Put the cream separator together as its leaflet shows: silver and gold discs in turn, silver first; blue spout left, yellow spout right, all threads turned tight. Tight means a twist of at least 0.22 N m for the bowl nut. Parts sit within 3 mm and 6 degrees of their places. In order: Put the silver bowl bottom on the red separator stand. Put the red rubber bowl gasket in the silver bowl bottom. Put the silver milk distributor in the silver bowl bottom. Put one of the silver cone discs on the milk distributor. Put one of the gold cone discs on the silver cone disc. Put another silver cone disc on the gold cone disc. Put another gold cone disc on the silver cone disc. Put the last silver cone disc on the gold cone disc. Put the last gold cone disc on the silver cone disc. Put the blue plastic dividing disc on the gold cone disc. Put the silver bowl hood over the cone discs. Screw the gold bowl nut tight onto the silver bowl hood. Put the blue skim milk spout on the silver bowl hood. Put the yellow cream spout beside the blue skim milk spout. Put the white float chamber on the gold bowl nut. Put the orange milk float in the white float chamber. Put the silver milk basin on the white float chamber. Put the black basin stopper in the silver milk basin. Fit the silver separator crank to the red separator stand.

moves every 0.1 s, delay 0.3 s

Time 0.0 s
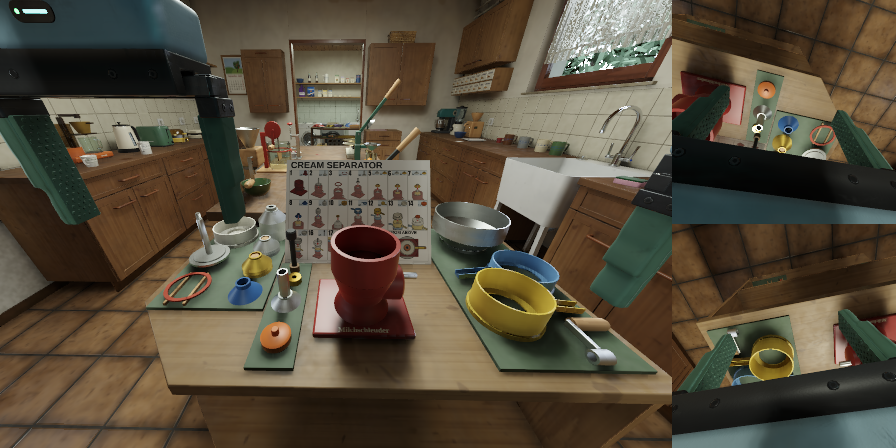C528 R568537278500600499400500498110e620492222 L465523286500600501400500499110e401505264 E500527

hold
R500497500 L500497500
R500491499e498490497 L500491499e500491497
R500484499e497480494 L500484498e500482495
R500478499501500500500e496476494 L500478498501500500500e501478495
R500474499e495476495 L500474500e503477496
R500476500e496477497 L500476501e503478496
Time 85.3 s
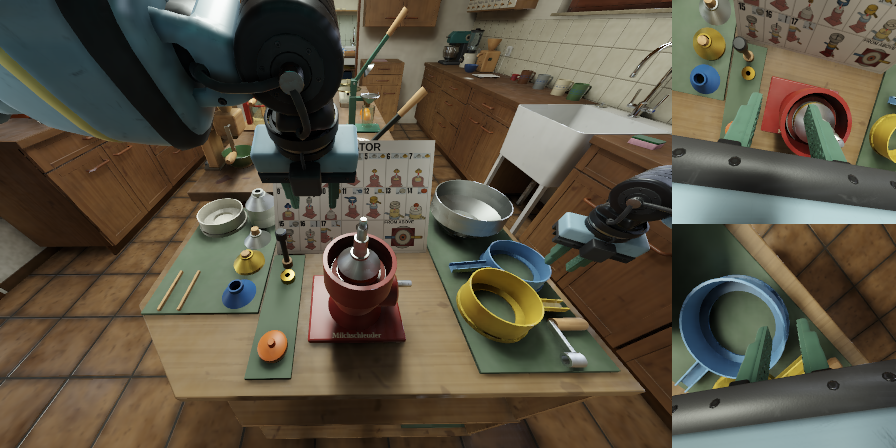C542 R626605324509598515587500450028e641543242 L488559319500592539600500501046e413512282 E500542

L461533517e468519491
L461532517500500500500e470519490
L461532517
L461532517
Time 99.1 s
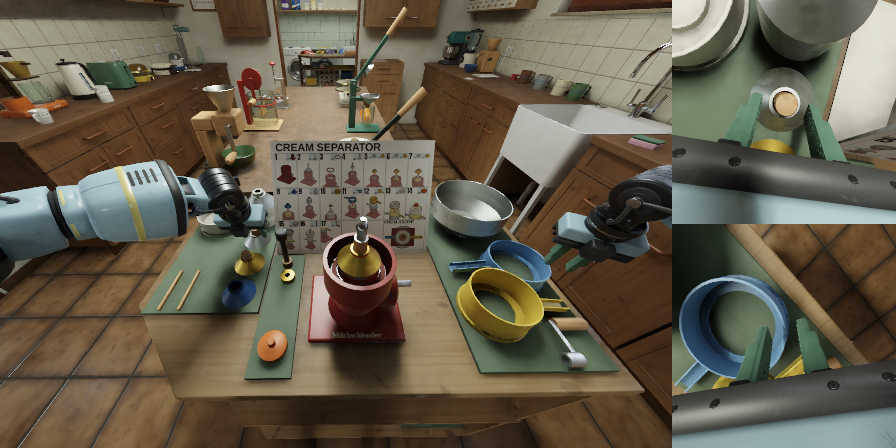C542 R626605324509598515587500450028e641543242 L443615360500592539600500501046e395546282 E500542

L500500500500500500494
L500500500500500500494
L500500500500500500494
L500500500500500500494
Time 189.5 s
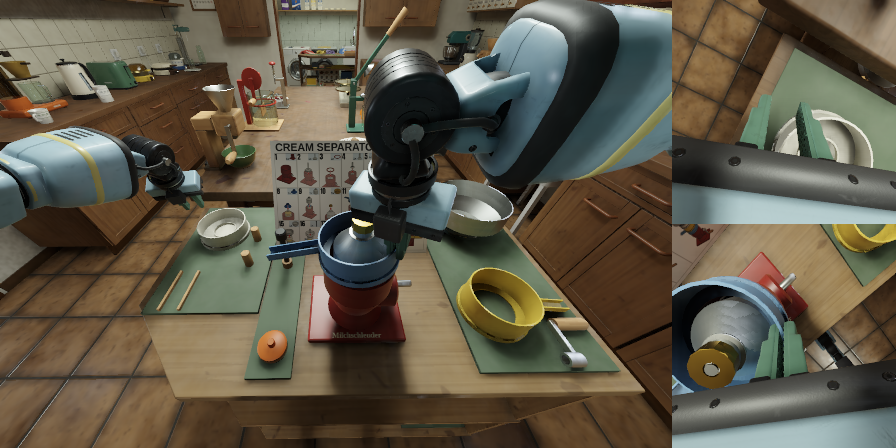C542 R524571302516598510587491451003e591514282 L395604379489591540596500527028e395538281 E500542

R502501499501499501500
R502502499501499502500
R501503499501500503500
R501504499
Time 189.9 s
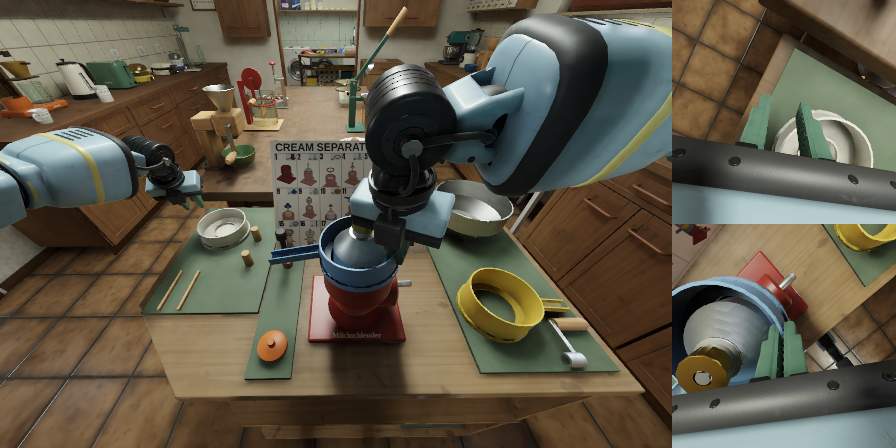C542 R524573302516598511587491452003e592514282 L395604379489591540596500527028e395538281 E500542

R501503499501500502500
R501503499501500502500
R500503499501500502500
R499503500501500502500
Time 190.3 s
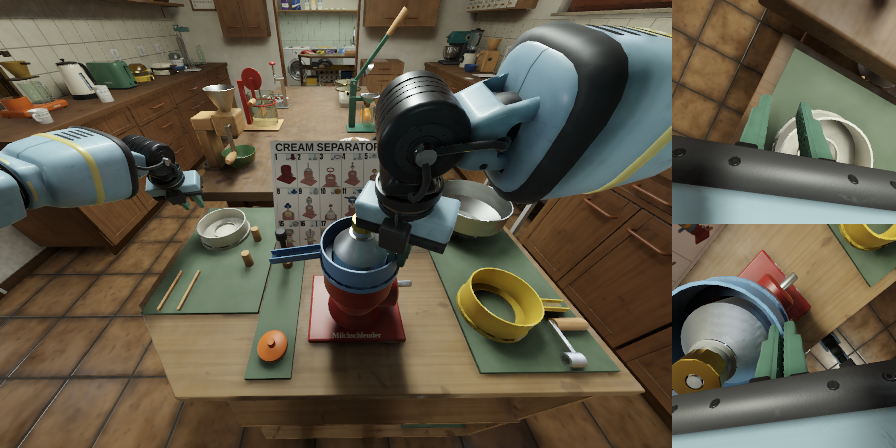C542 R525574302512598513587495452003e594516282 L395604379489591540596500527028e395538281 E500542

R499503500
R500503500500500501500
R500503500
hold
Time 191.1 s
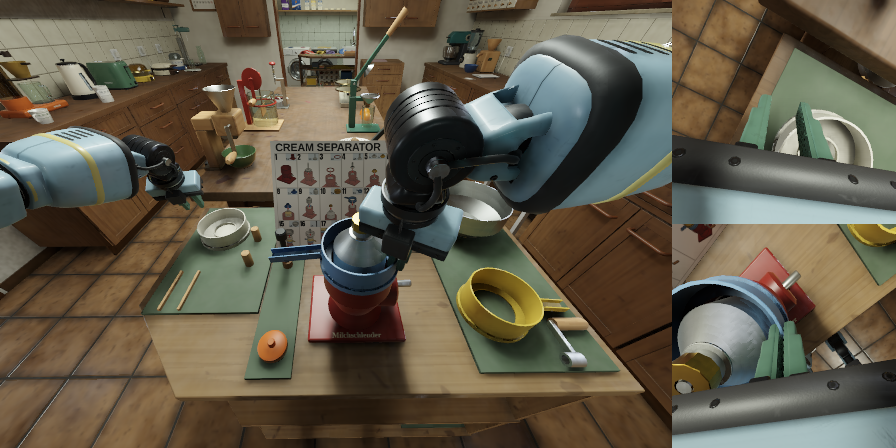C542 R525576302508599514587500451003e596517281 L395604379489591540596500527028e395538282 E500542

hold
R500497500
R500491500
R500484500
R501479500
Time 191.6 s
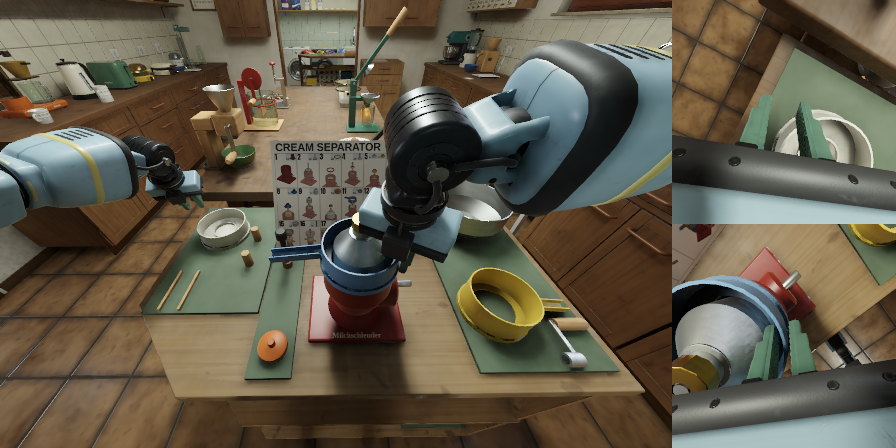C542 R525576301508599514587500452013e596517282 L395604379489591540596500527028e395538282 E500542

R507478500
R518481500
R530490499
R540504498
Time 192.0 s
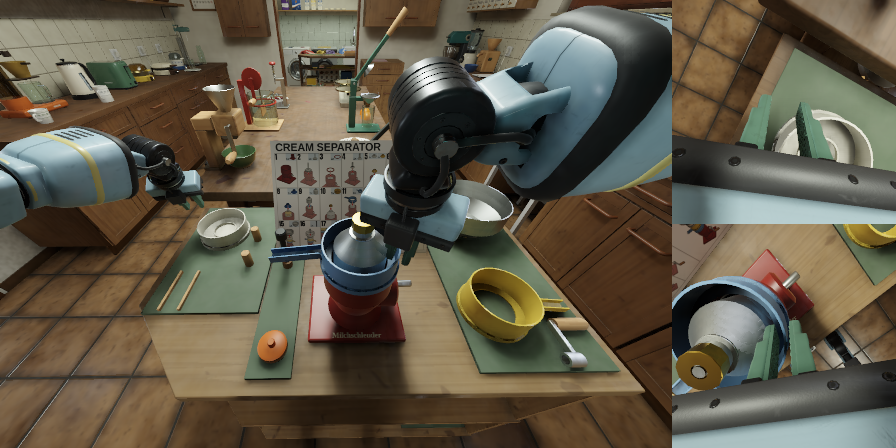C542 R525569301508599514588500452013e597514279 L395604379489591540596500527028e395538281 E500542

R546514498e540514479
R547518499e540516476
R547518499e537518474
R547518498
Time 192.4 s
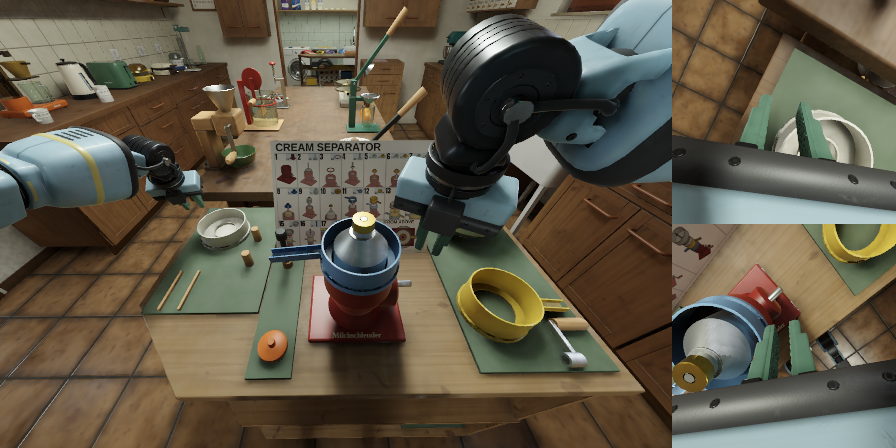C542 R540567301508599515588500452013e612517272 L395604379489591540596500527028e395538282 E500542

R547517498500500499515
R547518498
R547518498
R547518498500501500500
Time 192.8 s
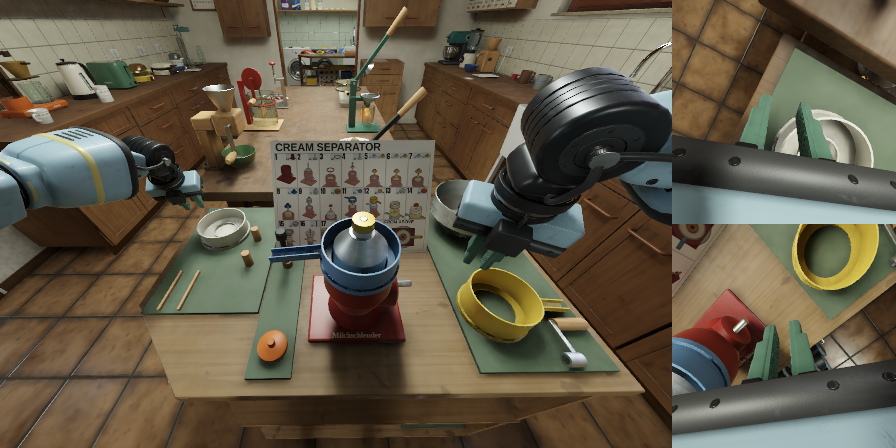C542 R560575300508599515588500452013e628526259 L395604379489591540596500527028e395538281 E500542

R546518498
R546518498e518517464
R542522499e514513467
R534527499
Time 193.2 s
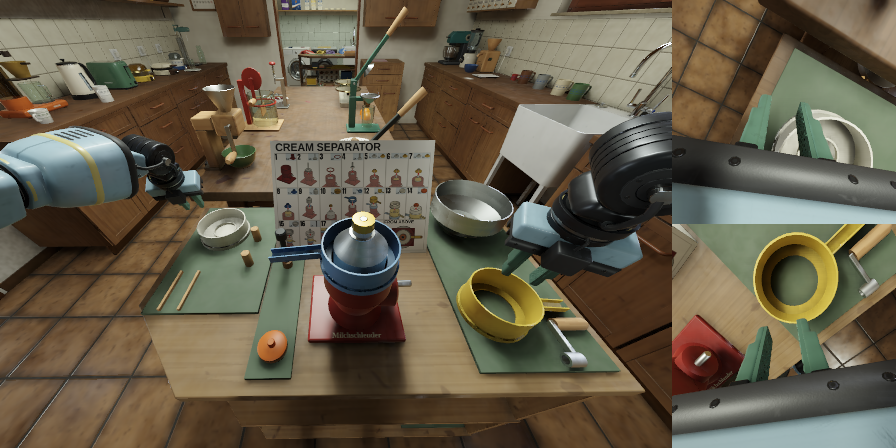C542 R581583300508599515587500451028e639536244 L395604379489591540596500527028e395538281 E500542

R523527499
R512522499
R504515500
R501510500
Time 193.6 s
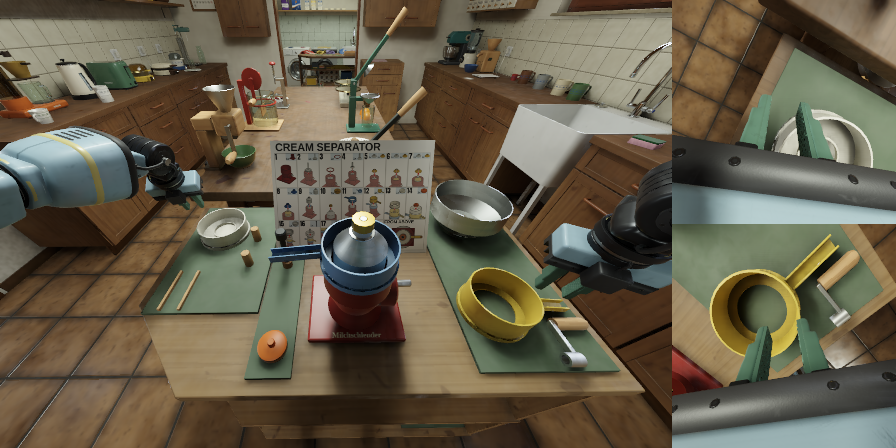C542 R598593299508599514587500451028e644542232 L395604379489591540596500527028e395538281 E500542

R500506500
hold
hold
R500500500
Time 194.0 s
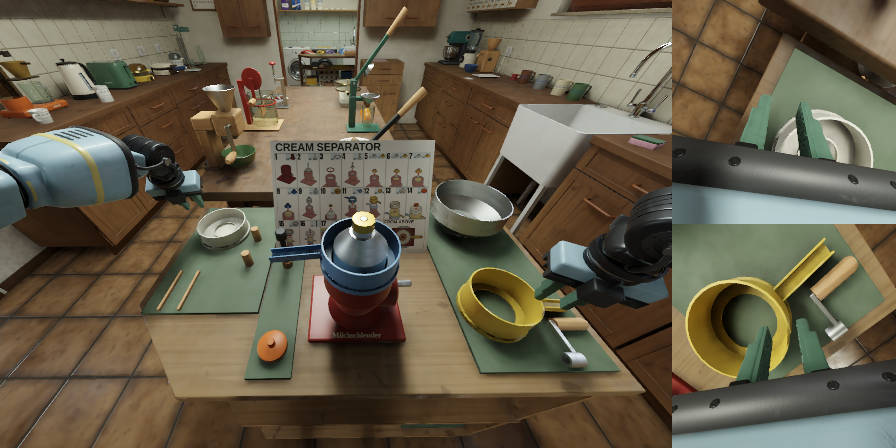C542 R600600299508599515587500451028e644543231 L395604379489591540596500527028e395538281 E500542

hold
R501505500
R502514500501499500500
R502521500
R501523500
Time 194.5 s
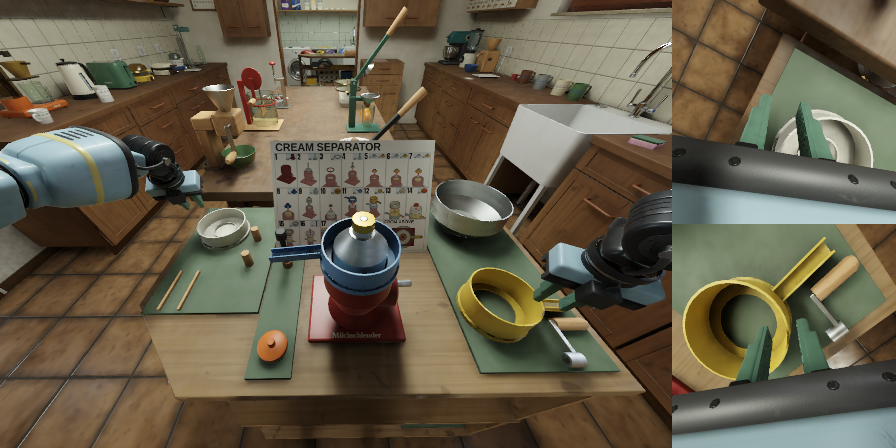C542 R600601299509599515587500451028e644543231 L395604379489591540596500527028e395538281 E500542

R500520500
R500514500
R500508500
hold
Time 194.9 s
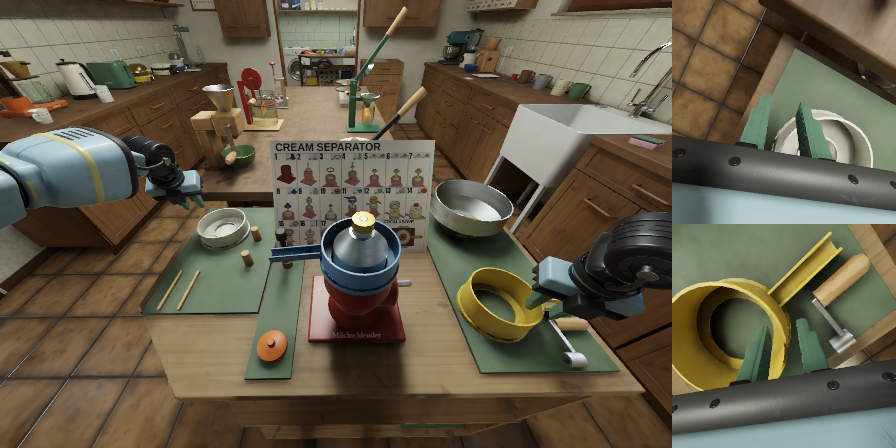C542 R601610299508598515587500452028e644545231 L395604379489591540596500527028e395538281 E500542

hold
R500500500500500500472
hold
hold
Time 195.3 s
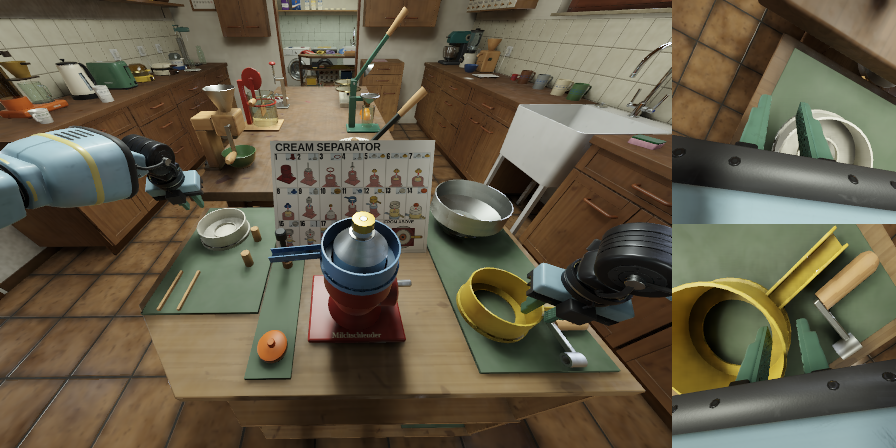C542 R601612299508598516587500452028e644546232 L395604379489591540596500527028e395538281 E500542

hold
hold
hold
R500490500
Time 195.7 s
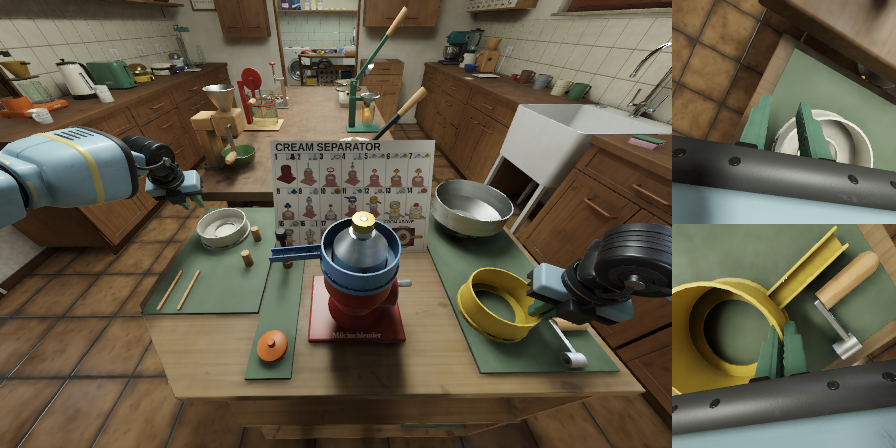C542 R601612299508598516587500452003e644546232 L395604379489591540596500527028e395538281 E500542

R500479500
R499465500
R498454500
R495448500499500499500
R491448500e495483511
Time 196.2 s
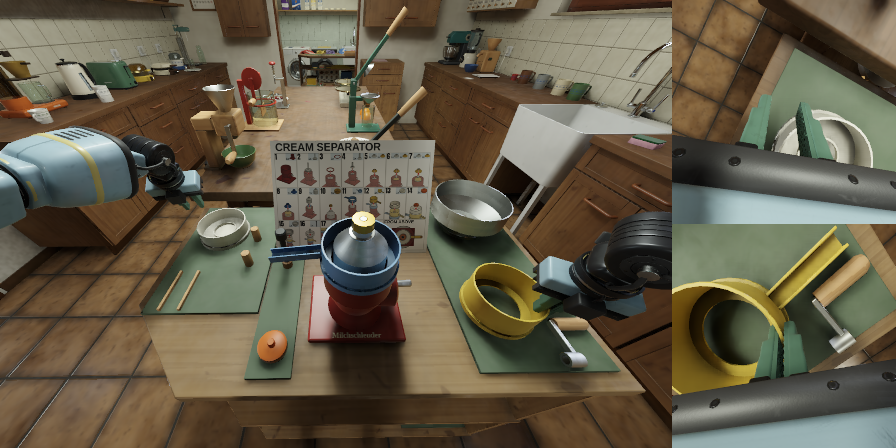C542 R601603299508598516588500452003e645544231 L395604379489591540596500527028e395538281 E500542

R484449501499500499500e493479517
R478451502e489477523
R471456502499501499500e487477527
R465460502e483473529
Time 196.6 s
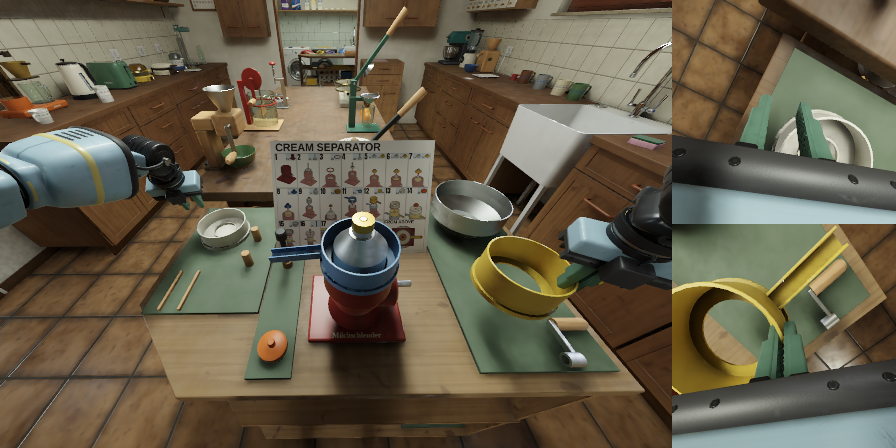C542 R596581299510598515588499452003e643538235 L395604379489591540596500527028e395538282 E500542

R460465502500500499500
R456469502500500499500
R455471502499500499500
R454471503e468469528
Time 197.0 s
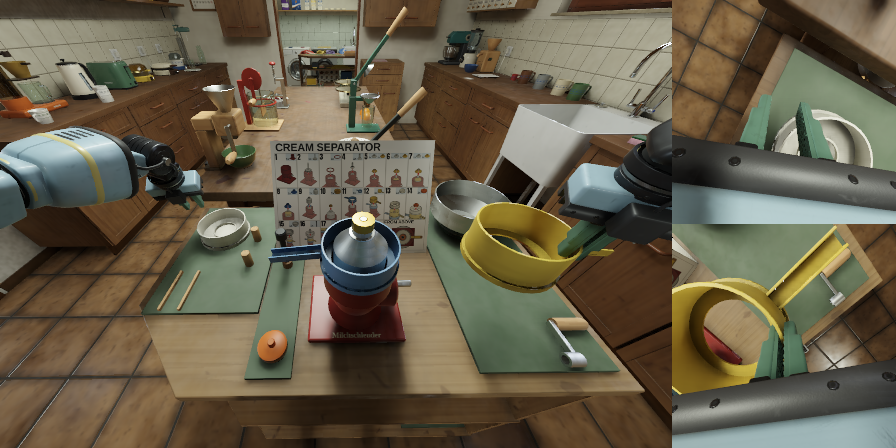C542 R582563300511598514587497451003e636526247 L395604379489591540596500527028e395538282 E500542

R454471503
R455471502500500499500
R455472502
R454472502
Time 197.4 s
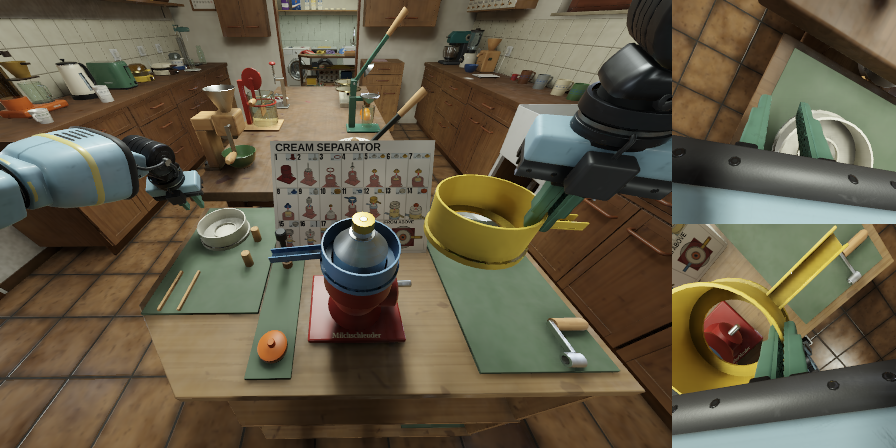C542 R562550301513598513587495451003e622513260 L395604379489591540596500527028e395538281 E500542

R453475502500500499500
R453480503
R455497503e461487513
R461515502500500500500e468495512
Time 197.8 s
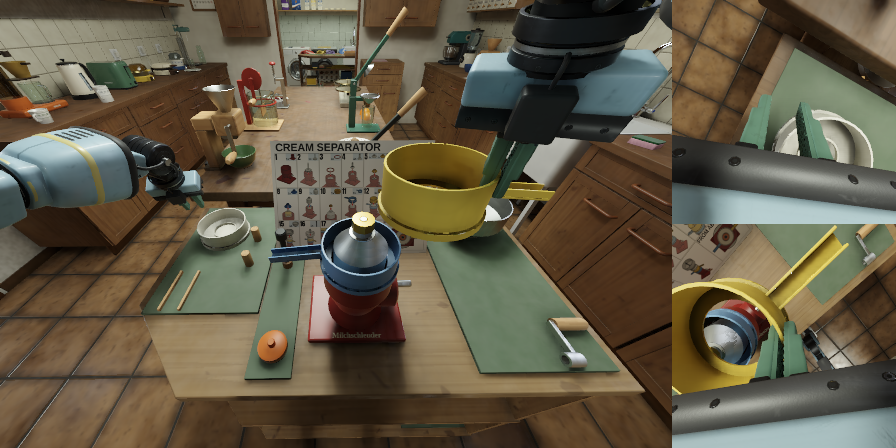C542 R541538302515598512587493451003e603503269 L395604379489591540596500527028e395538282 E500542

R475529501
R487535501500500500500
R496531501
R499523500
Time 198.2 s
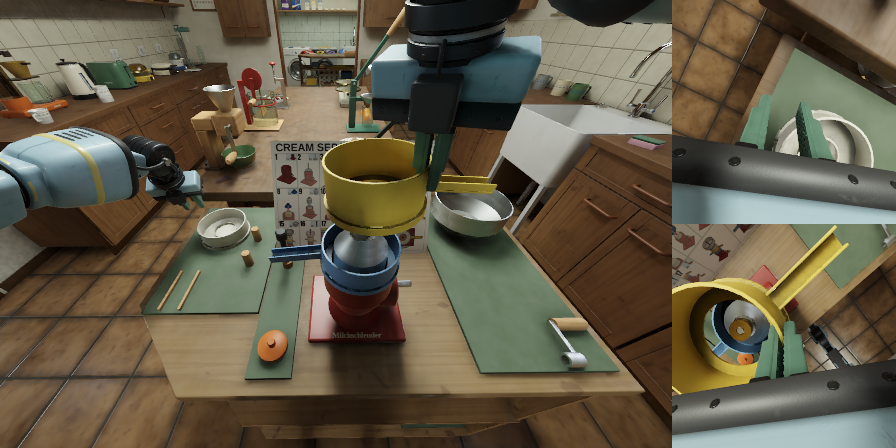C542 R525542302516598512587492451003e590500275 L395604379489591540596500527028e395538282 E500542

R500515499499499500500
R500510500
R500505500500500500500
hold
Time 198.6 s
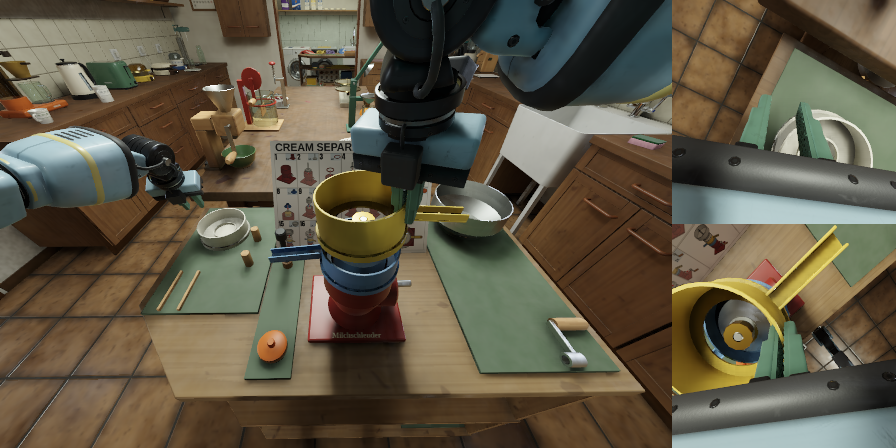C542 R524553302516598511587491452003e589505278 L395604379489591540596500527028e395538281 E500542

hold
R501505500
R501510501500501501500
R501511501
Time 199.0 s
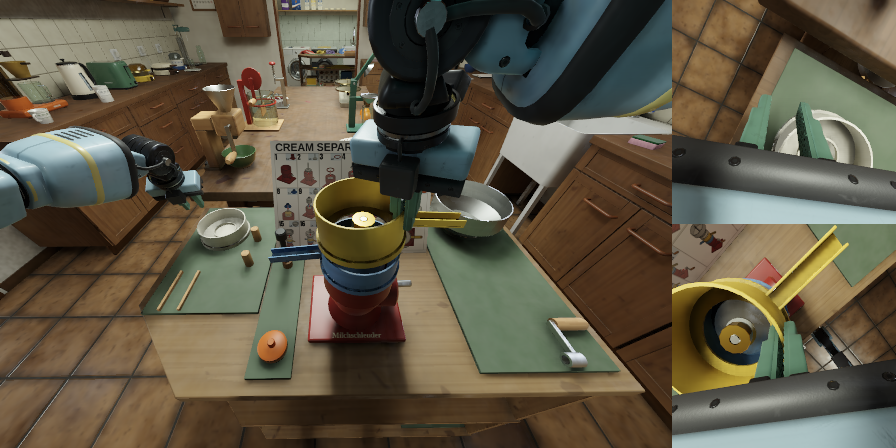C542 R524554302516598511587491452003e590505278 L395604379489591540596500527028e395538281 E500542

R501509500
R501505499
R502501498501500500500
R502501499501500501500
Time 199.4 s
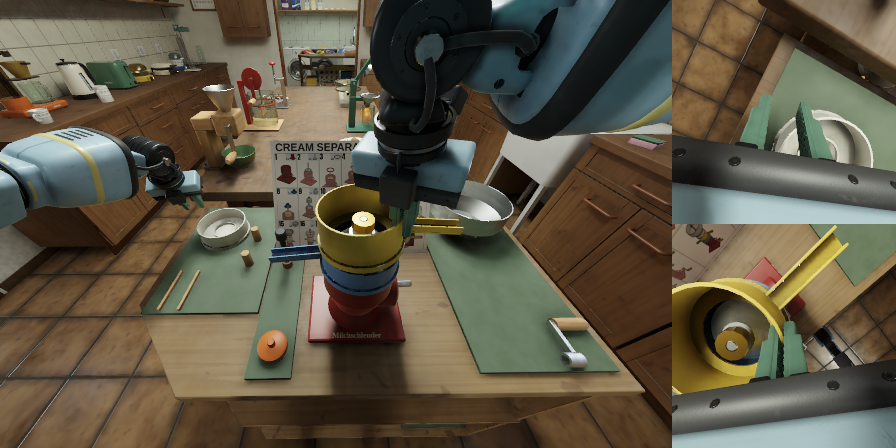C542 R524559302515598511587492451003e591507279 L395604379489591540596500527028e395538281 E500542

R501503499501500502500
R501504499501500502500
R501503499501500502500
R501502500501500502500
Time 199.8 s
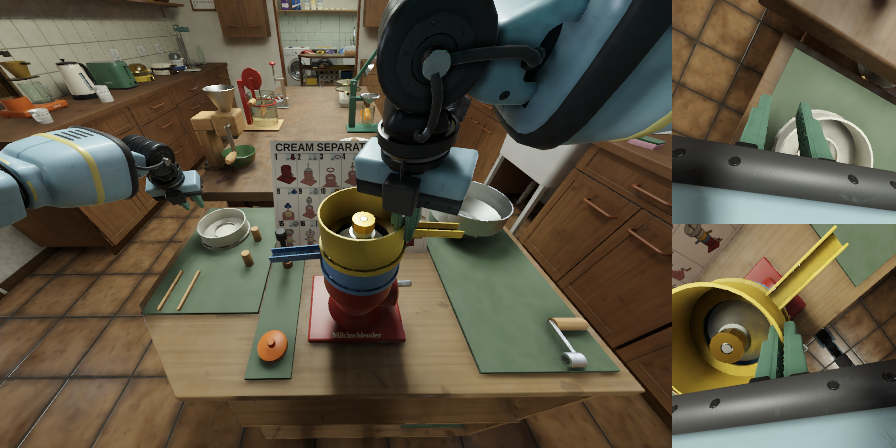C542 R525560302514598512587494451003e592508279 L395604379489591540596500527028e395538281 E500542

R501503500502500502500
R500503500502500502500
R500503500501500502500
R500503500500500502500
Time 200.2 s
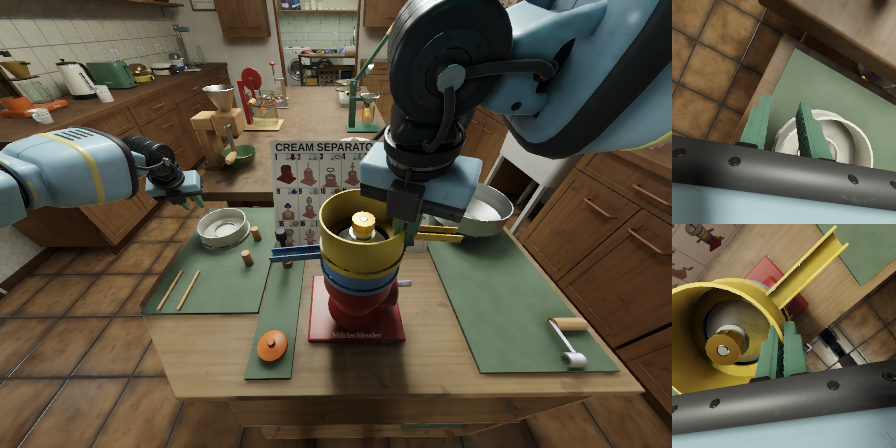C542 R525561302511598514587497451003e595509278 L395604379489591540596500527028e395538281 E500542

R500503500501500502500
hold
hold
hold
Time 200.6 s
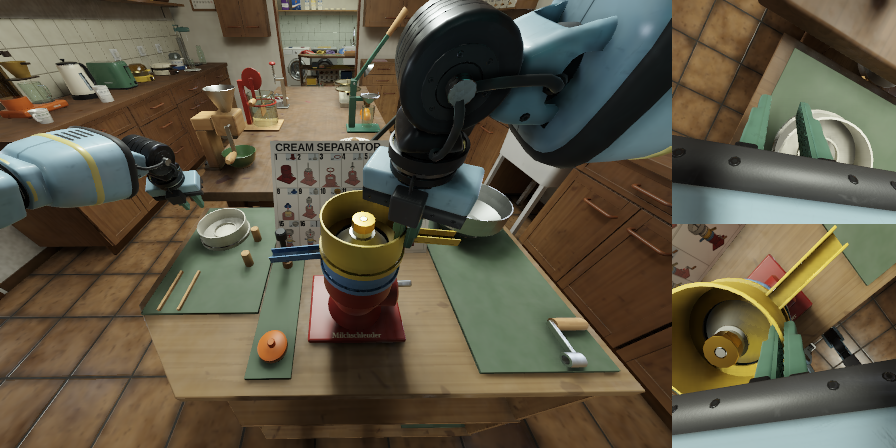C542 R525563302508598516587501451003e596510278 L395604379489591540596500527028e395538281 E500542

R500501501500500500521
hold
hold
hold
R500497500 L502500494
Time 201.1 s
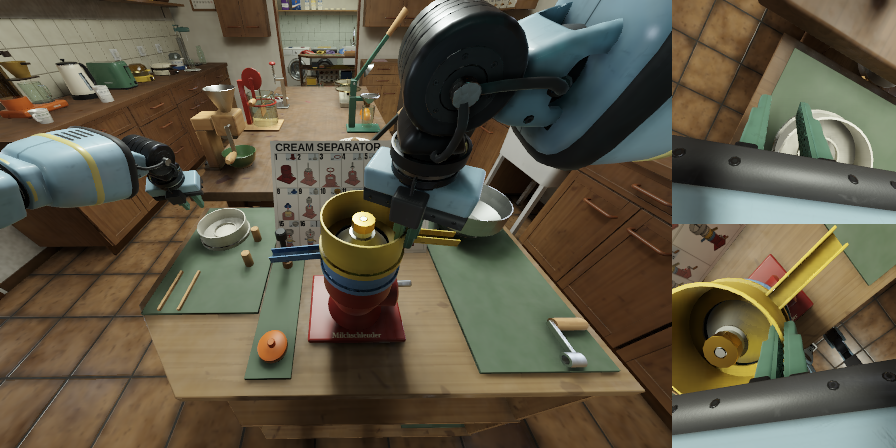C542 R525563302508598516587501451014e596510278 L395604379489591540596500527028e395538282 E500542

R500491500 L507500484
R500482499 L511499474
R501475500e498487493 L514497468e474490479
R505467503 L511496473e480495484
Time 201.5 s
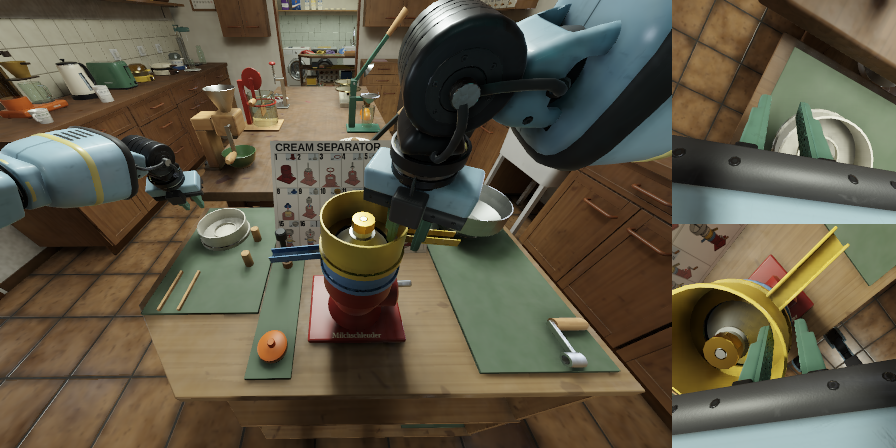C542 R525562302508598516587501451024e596510278 L396604377489591541596500527028e392536279 E500542

R513460508500500499500 L505496487e491497492
R524465516501501499500 L502500498
R536481524 L501506501
R542497528501501499500 L500507501
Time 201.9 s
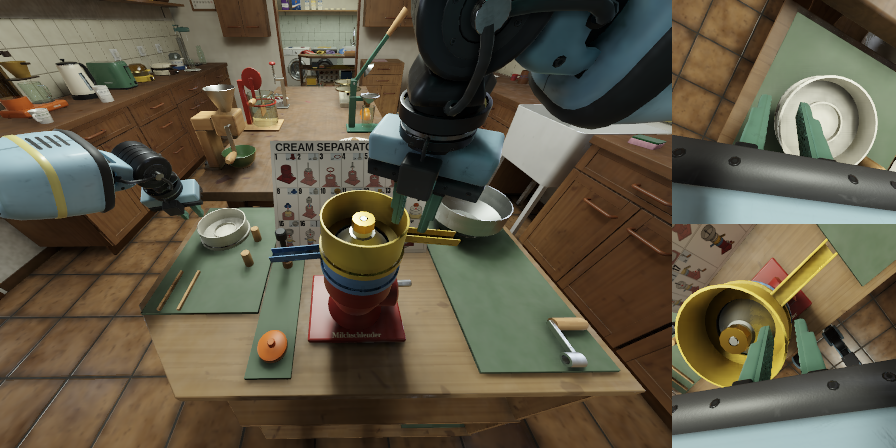C542 R527549303508598516587501451024e597504274 L401602366489591541596500527028e384533273 E500542

R543510528 L500503500
R542517527501501499500
R542520527501502499500
R542521527
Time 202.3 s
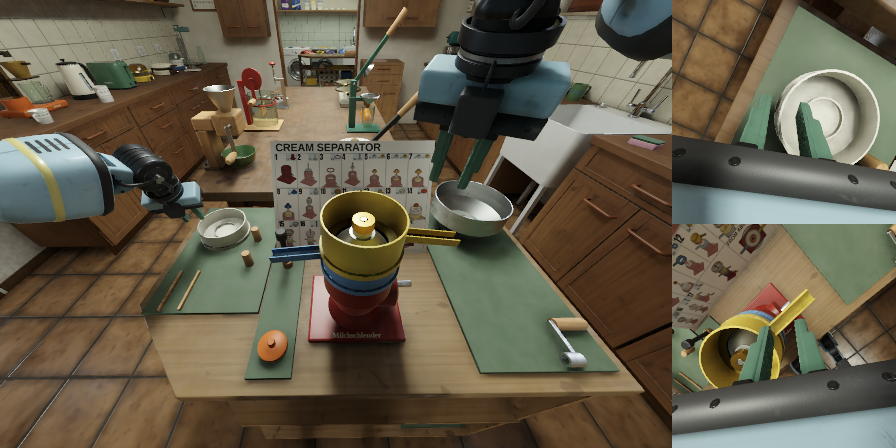C542 R542543313509598517586501450024e606508271 L401604366489591540596500527028e384534273 E500542

R541521527501501499500
R541521527501501499504e514513494
R541520527501501499500
R542519527501501499500
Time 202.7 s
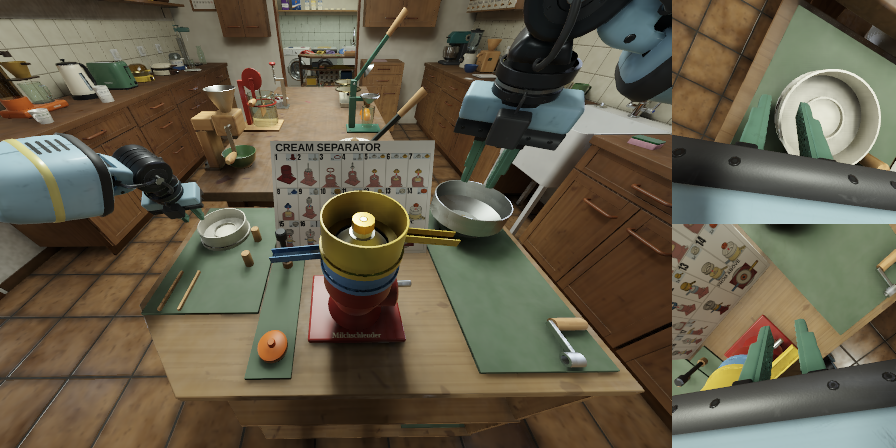C542 R561552326510598518585501448024e615516269 L401604365489591541596500527028e384534273 E500542

R542520527501501499500
R542521527501501499500
R541520527502501499500
R541520527
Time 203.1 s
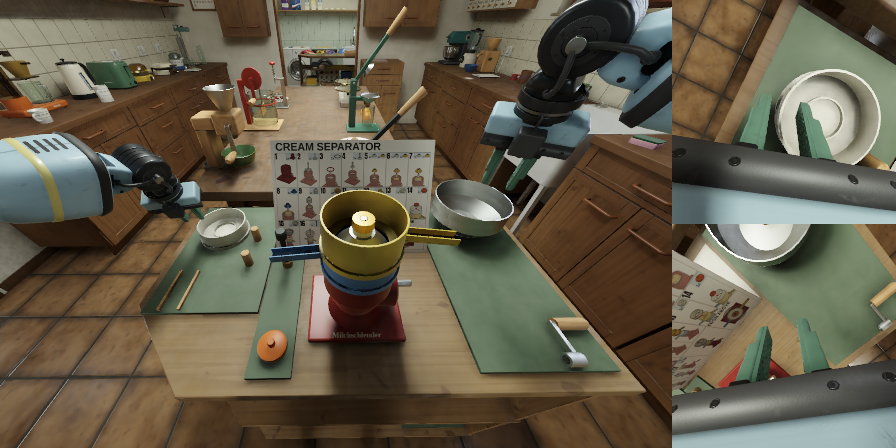C542 R579561338512598518585500447028e620522267 L401604365489591541596500527028e384534273 E500542

R541521527501501499500
R540522527501501499500
R539523527501501499500e492508510
R537526525502501499500e492511511
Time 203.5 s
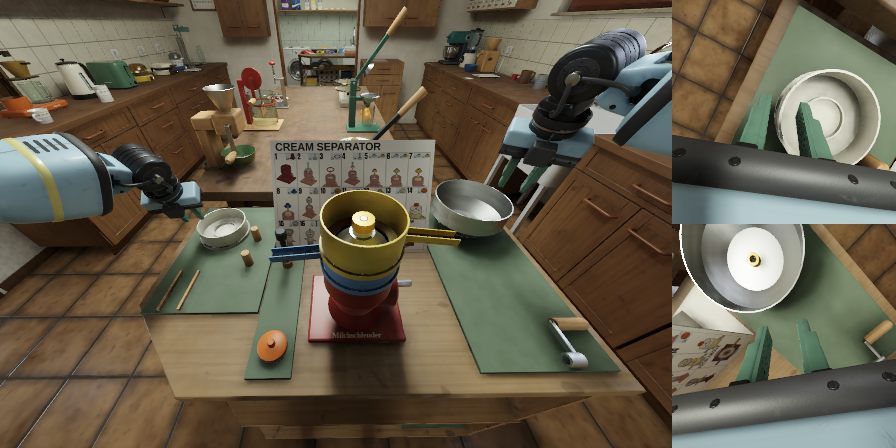C542 R598570349513597520584500446028e620528269 L401604365489591541596500527028e384534273 E500542

R532529522502501499500e491516513
R524529516e492515511
R513521510
R505515505 L500500500
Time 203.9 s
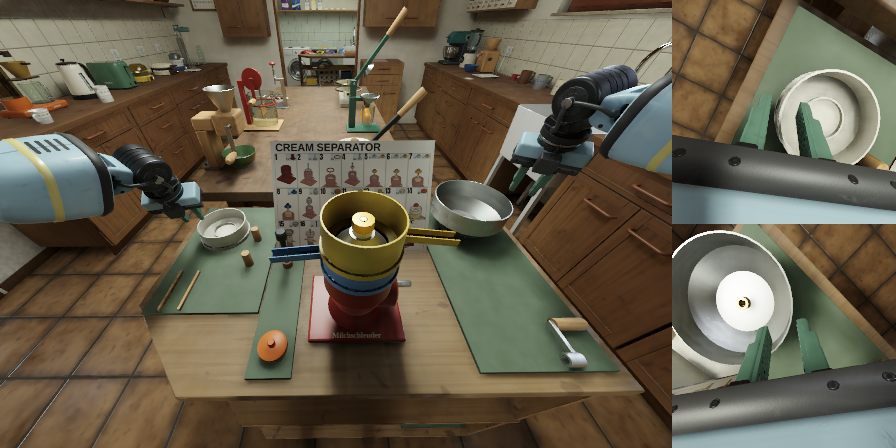C542 R615581361514597520583500444028e617534274 L401604365489591541596500527028e384534273 E500542

R501511503
R500506501
hold
R499500500
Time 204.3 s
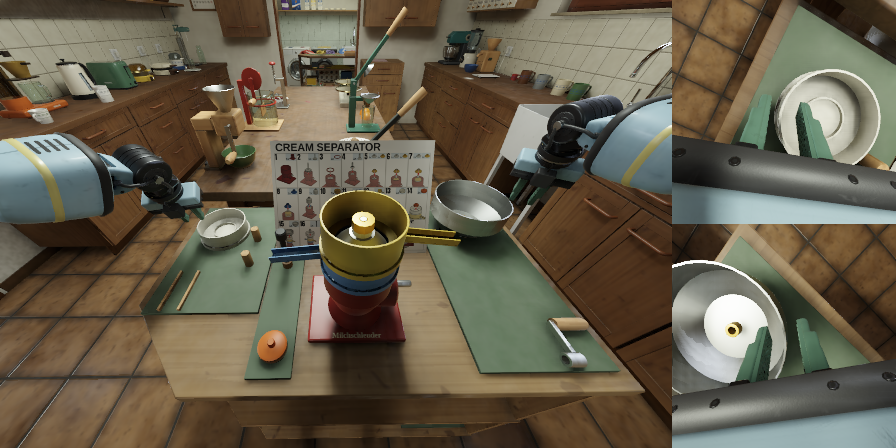C542 R620590364514597521583500444028e615538276 L401604365489591541596500527028e384534273 E500542

hold
hold
L500509499501500500500
L501518497
L500523498
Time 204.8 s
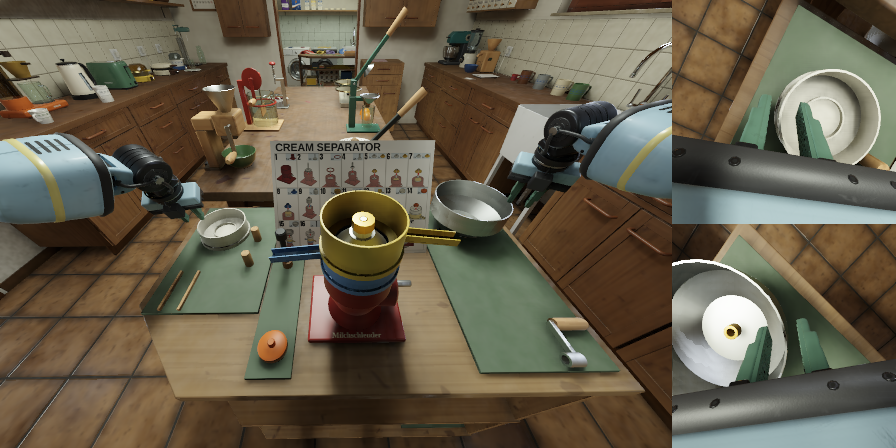C542 R620591365514597521583500444028e615538276 L401604365489591541596500527028e384534273 E500542

L500522500
L500517500
L500511500
L500505500
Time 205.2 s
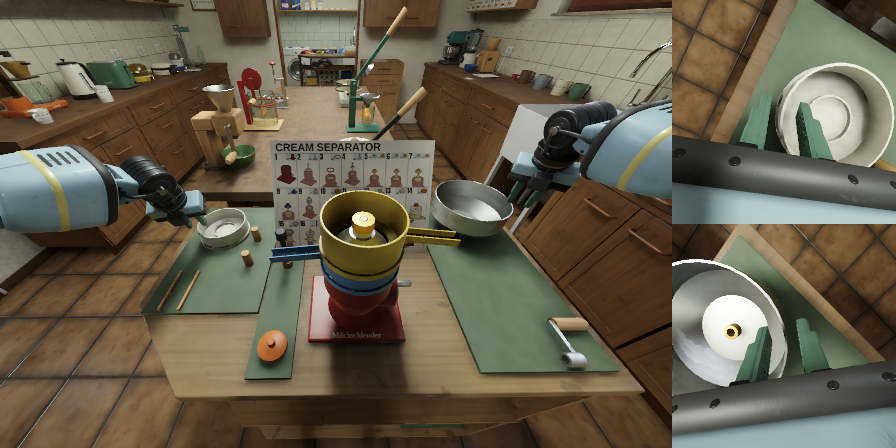C542 R620591365514597521583500444028e615538276 L401612365489590541596500527028e384538274 E500542

hold
hold
L500500500500500500472
hold
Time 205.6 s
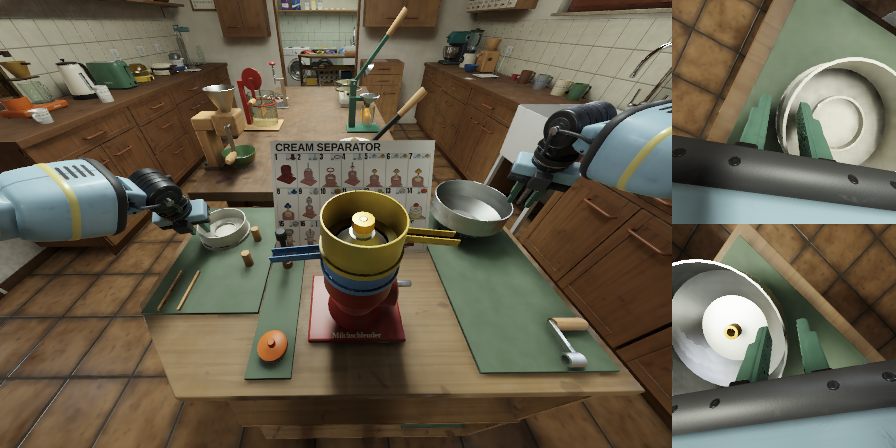C542 R620591365514597521583500444028e615538276 L401616365489590541596500527028e384539274 E500542

hold
hold
hold
hold
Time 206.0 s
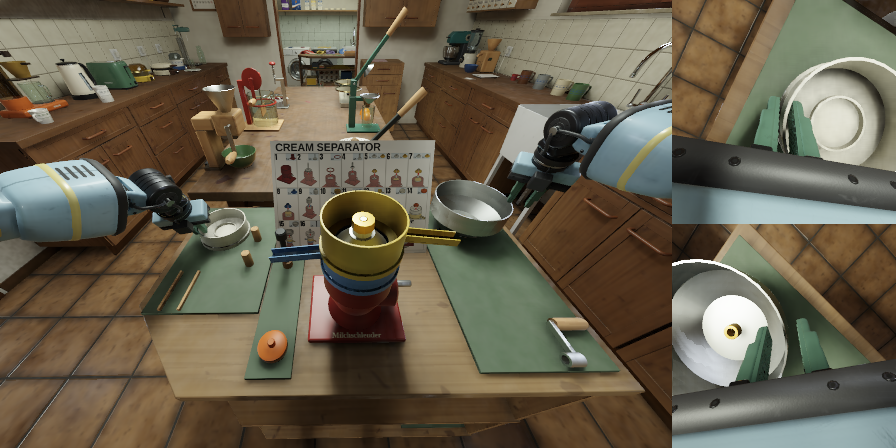C542 R620591365514597521583500444028e615538276 L401616365489590541596500527005e384539274 E500542

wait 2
L501493500
L501484499
L502470499
L503459498
L508454495500500501500e499474493
